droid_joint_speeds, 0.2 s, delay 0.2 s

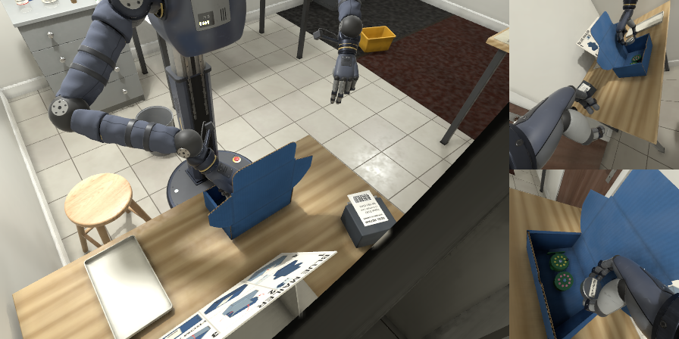R joints 36 53 -57 105 55 -48 6, 510 -196 896, 0 1 -100, 77 64 1, 39, tips 15 19 124, 24 73 125, 6 73 125, -10 42 56, -22 41 51. L joints 55 86 -78 123 83 -26 -11, 433 271 994, 13 -12 -98, -70 70 -18, 32, tips 15 -24 124, 24 -70 125, 6 -70 125, -10 -40 66, -21 -39 59. Torso joints 789. Base. Camera 991 -485 1665, -52 39 -76, 59 81 1

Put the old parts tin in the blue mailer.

[-0.08, -0.06, -0.03, -0.12, -0.07, 0.12, -0.04, 0.75, 0.000, 0.000, 0.000, 0.000, 0.000, 0.000, 0.000, 0.000, 0.000, 0.000, 0.000, 0.000, 0.000, 0.000, 0.000, 0.00, 0.00, 0.00, 0.00, -0.01, 0.00, 0.01, 0.67, 0.000, 0.000, 0.000, 0.000, 0.000, 0.000, 0.000, 0.000, 0.000, 0.000, 0.000, 0.000, 0.000, 0.000, 0.000, 0.000, 0.000, 0.000, 0.00]
